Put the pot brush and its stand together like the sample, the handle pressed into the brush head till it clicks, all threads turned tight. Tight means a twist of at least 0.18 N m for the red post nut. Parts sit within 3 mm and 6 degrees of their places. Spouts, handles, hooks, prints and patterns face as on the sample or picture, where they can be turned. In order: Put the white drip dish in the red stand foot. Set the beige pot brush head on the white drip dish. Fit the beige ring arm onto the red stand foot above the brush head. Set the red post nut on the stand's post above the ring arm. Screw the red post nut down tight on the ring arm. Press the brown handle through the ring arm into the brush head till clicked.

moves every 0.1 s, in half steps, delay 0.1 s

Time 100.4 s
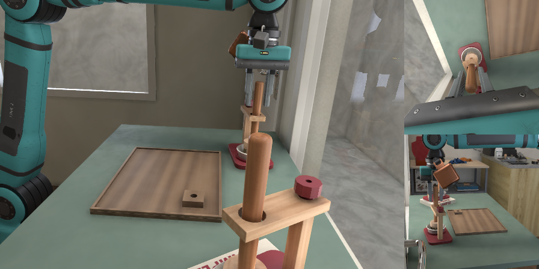C520 R533538411500600500400500503041

R498468500500500500540
R498438502500500500530
R498410502
R498390502
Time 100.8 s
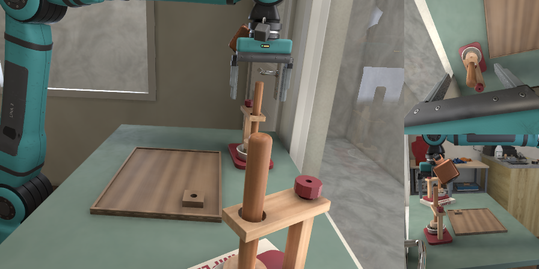C520 R533533411500600500400500503100

R498386500
R498404500
R498430500
R496458500
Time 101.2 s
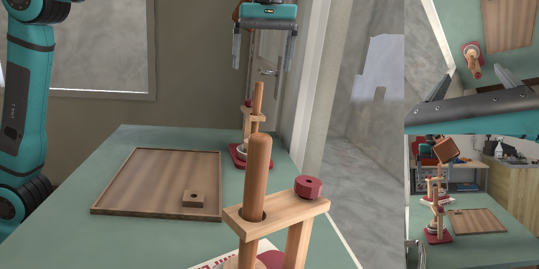C520 R533517411500600500400500503100

hold
hold
R498496502
hold
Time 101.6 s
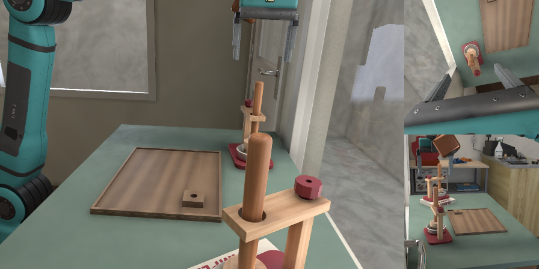C520 R532513411500600500400500503100

hold
hold
hold
R498498500
